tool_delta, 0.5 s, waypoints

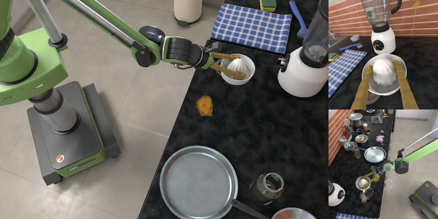R 224 801 613, 85 52 12, 14 0 -99, 63. Camera 1768, -5 87 48, 100 6 0

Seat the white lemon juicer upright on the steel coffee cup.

R476437497504499498491
